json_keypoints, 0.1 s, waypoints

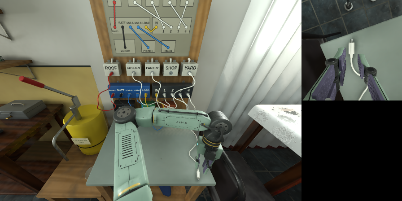R 477 -237 64, -16 6 -98, 33 94 0, 23. Base. Head 0 33. Camera 245 0 577, 84 0 -54, 0 -100 0
{"arm": {"points": [497.0, -243.7, 182.5, 470.2, -256.8, 64.3, 484.4, -216.6, 64.3]}, "base": [0.0, 0.0, 0.000], "head": [0.000, 0.570]}

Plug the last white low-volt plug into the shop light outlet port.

{"arm": {"points": [496.3, -242.9, 158.0, 470.0, -256.9, 39.8, 483.2, -216.4, 39.8]}, "base": [0.0, -0.1, -0.001], "head": [0.015, 0.570]}
